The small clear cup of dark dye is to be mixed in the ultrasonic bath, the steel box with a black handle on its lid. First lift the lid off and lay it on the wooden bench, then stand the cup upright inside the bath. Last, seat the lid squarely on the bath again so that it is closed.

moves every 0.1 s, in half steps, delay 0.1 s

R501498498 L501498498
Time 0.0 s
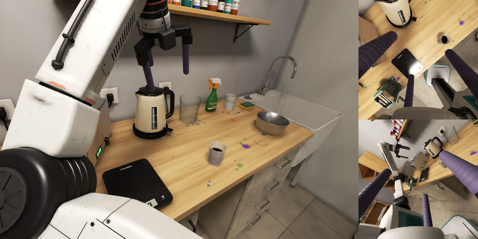C529 R637534319414507551551506586116e756565221 L493536371513590541598482509116e460553285

L494500498500496500500
L484502499501492498500
L468504501500484496500
L450508504499472494496
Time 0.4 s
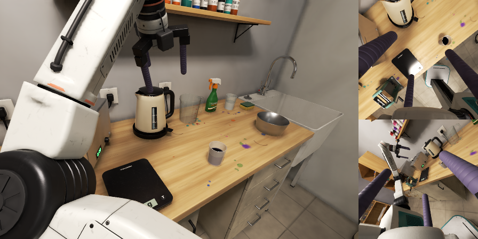C529 R637534319414507551551506586116e756564221 L490537371512590542597481513116e460554284

L439510507500466493500
L438510508500464493492
L439508507500464493500
L441506508500464493492
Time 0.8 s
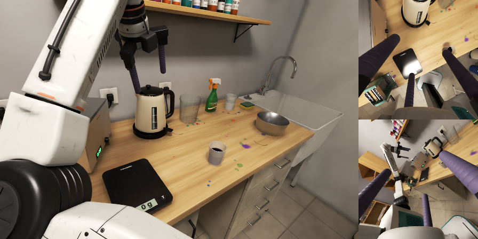C529 R637534319414507551551506586116e756564221 L477540373506590544589475538104e459556283

L444506507500462493500
L445506508499462494493
L448506507499464494500
L448508507500464493493
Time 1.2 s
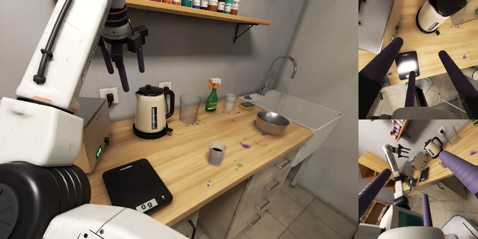C529 R637534319414507551551506586116e756564221 L464542376499590543573471562089e459557282

L449510506502462494500
L451512507502462494493
L452512508500462493500
L452514508500464493493
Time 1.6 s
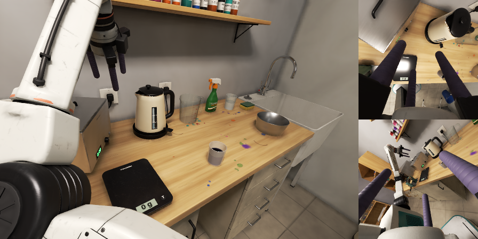C529 R637534319414507551551506586116e756564221 L452545378492591542550467580075e459557283

L454514506500464493500
L452516505500462493492
L454516506499462494500
L454518506499464494493
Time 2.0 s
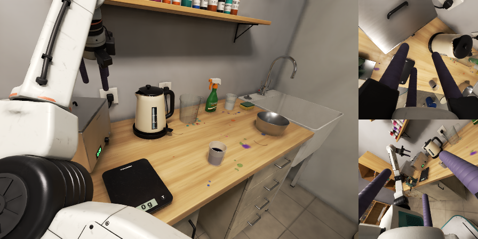C529 R637534319414507551551506586116e756564221 L441549380487592538523466591060e459556284

L452518508502464494500
L451518507502464494492
L452520505500462493500
L454522506500462493496
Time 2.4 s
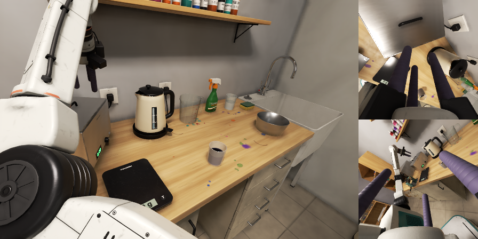C529 R637534319414507551551506586116e756564221 L430554383482593533495466594044e461554286

L452522508502464494500
L448524507500464496500e512492526
L448526507499464494500
L450530509500466493500
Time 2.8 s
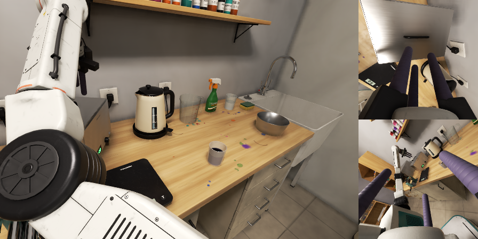C529 R637534319414507551551506586116e756564221 L418560385479594526466468589040e463552290

L458524507500472496500
L472516504501482498500
L487506501502490501500
L498500499502496501500
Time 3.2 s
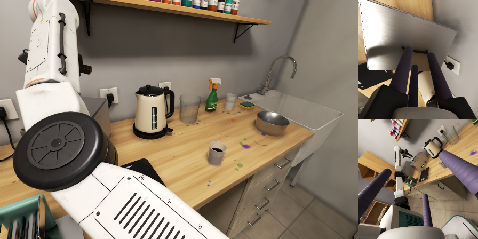C529 R637534319414507551551506586116e756565221 L410566387479595521449470581040e467548296

hold
L502496497
hold
hold
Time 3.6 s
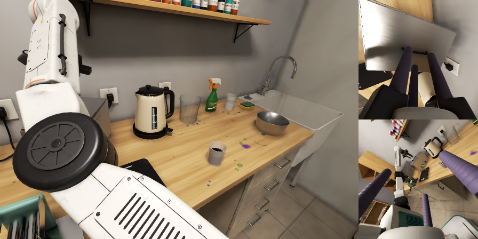C529 R637534319414507551551506586116e756565221 L410566387478595522449470580040e467549296

hold
L505494496
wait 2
L502496497
hold
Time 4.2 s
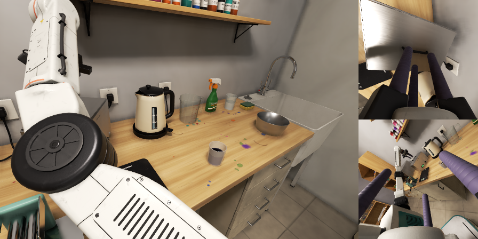C529 R637534319414507551551506586116e756565221 L410565387478595522449470580040e467549296

L502498497500500500495
L501506498
L499516502500500500491
L498526503
L496532502
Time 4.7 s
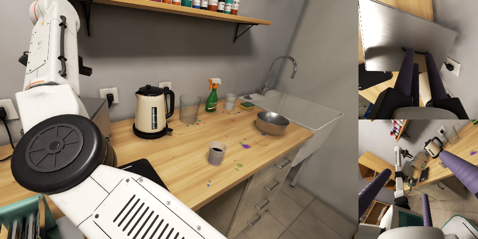C529 R637534319414507551551506586116e756565221 L410567387478595522449470580028e466549296

L495530504
L495526504
L498520503
L499514502
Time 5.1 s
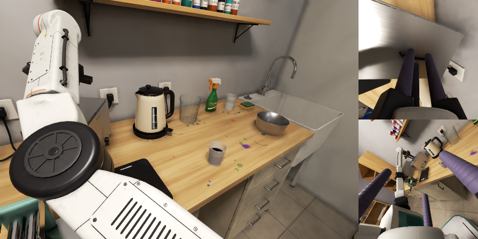C529 R636534319414507551551506586116e756565221 L408575389478595521449470580028e465552295

L499508497
hold
hold
L501496498500500500472
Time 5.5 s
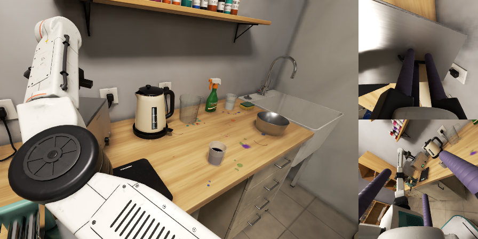C529 R637534319414507551551506586116e756565221 L408577389478595522449470580028e465553295

hold
hold
hold
L502496497
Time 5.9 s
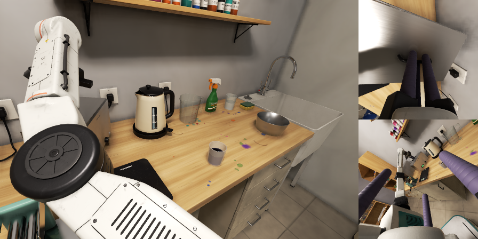C529 R637534319414507551551506586116e756565221 L408577389478595522449470580016e465553295

hold
L502494497
L502482497
L504468498
L504460498
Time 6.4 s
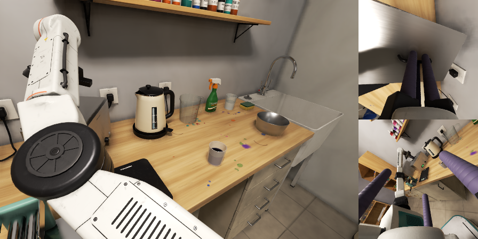C529 R636534319414507551551506586116e756565221 L408576389478595522449470580015e465553295

L504460498
L504474498
hold
hold
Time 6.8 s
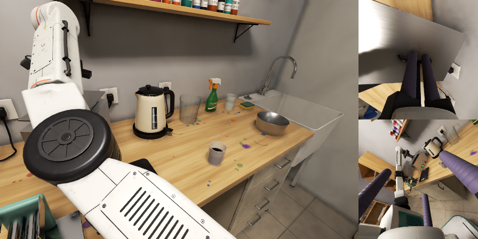C529 R637534319414507551551506586116e756565221 L408570389478595521449470580015e468548298

hold
L515488498
L532478501
L557466507500502500500
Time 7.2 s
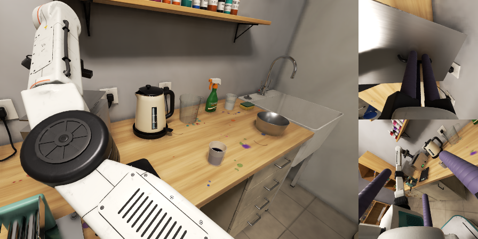C529 R636534319414507551551506586116e756565221 L410569390478595522449470580015e468548298

L578456511500504500500e502496504
L592450515500506500500
L595452517500508500500
L598452517499508497500
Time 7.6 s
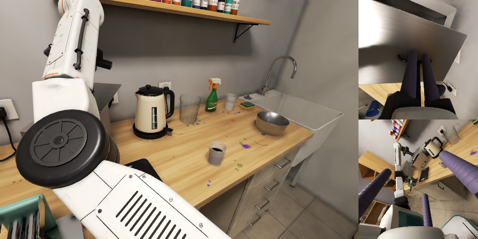C529 R637534319414507551551506586116e756565221 L427560393478595523452469582015e467548297

L599456515499510497500
L601460516500512500500
L603466517500510500500
L606470519499510497500
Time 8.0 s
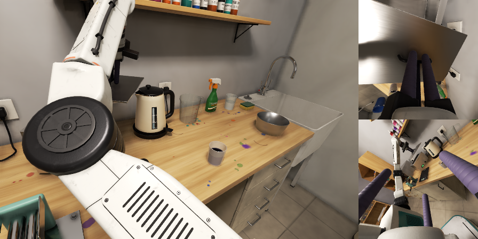C529 R637534319414507551551506586116e756565221 L449552397480595524458469585015e470543298

L608476520499512497500e522482521
L608484520500512500500e521488520
L606494519500512500500e521486520
L605500521501512498500e521488520
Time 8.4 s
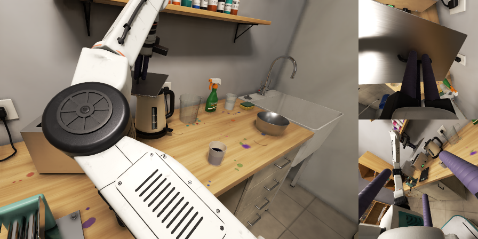C529 R637534319414507551551506586116e756564221 L472548402482595526465470589015e474539301

L604506523501514498500e523488524
L604512523500514500500e525490528
L602518522500512500500
L598526524501512498500
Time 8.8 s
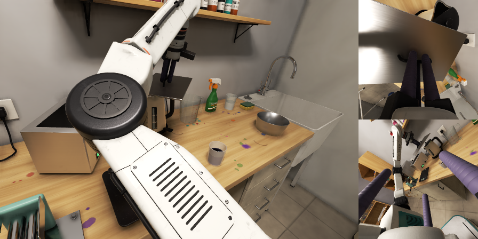C529 R637534319414507551551506586116e756564221 L495551407484595527474470592015e479536306

L597530526501512498500
L596536525501512498500e530504535
L593540525501514498500e529510537
L590546526501514498500e528510534
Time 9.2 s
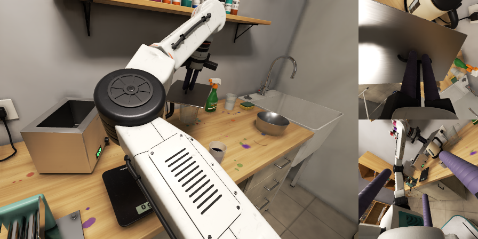C529 R637534319414507551551506586116e756565221 L517559413488595528483470594015e484536312

L587548527500512500500e533510535
L585552527500512500500
L583556526501512498500
L580560527501512498500
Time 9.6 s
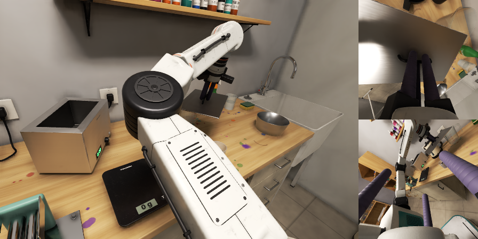C529 R637534319414507551551506586116e756565221 L536571420490595529492470595015e491538320

L576562526503512499500e537524540
L574564525503512499500e536526537
L571568526501510498500e540528537
L567572525500510500500e541532536
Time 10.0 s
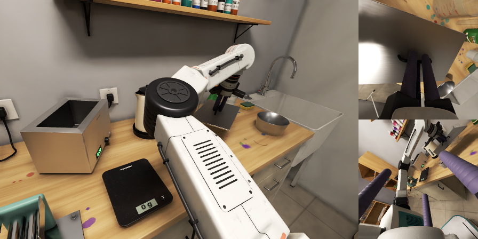C529 R637534319414507551551506586116e756565221 L554586426493595530500470595015e499542328

L562576525502510501500
L558578525503510499500
L553580524501510498500
L540578518501508498500e532540525
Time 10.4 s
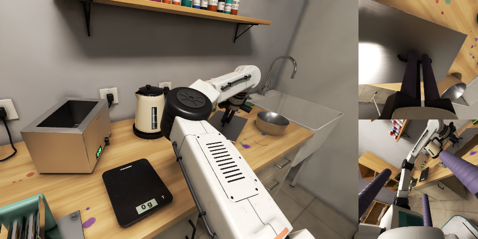C529 R637534319414507551551506586116e756565221 L568604432495595530507470595015e508548335

L528572513e522540518
R498498496 L512552507e513532513
L503532502e506520506
L499522497
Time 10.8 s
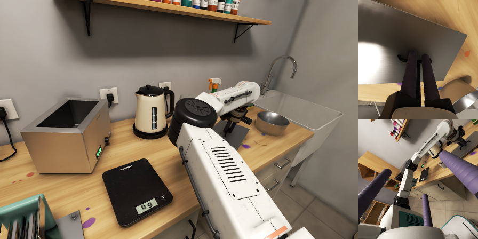C529 R637534319414507551551506586116e756565221 L574619434497595530510470595015e513556339

L498518496
hold
L498500499
hold
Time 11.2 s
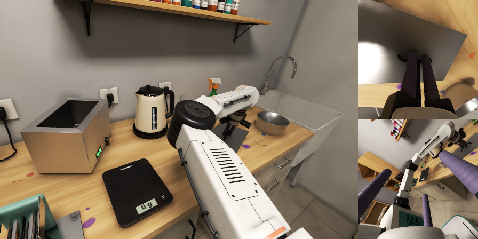C529 R637534319414507551551506586116e756565221 L574622434497595530510470595015e513557339

hold
hold
hold
L497498498
L494498498
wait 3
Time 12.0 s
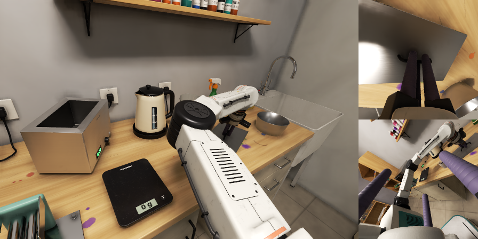C529 R637534319414507551551506586116e756565221 L573622434497595530510470595015e513557339

L499498497500500500510
L499498497500500500507
hold
hold
L499494497
